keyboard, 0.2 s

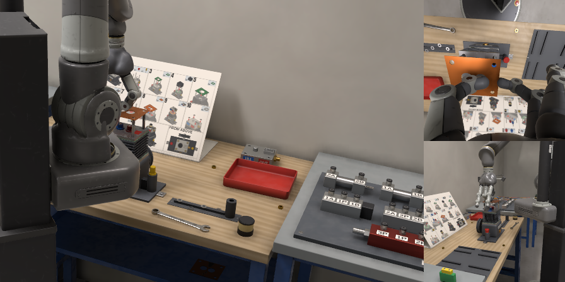R -225 583 1562, 1 100 -1, -94 2 33, 15, tips 0 -22 158, 30 111 168, 0 16 159, -30 112 168. Base. Camera 1596, 4 39 92, 100 -9 0

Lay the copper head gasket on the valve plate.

> f7 x15
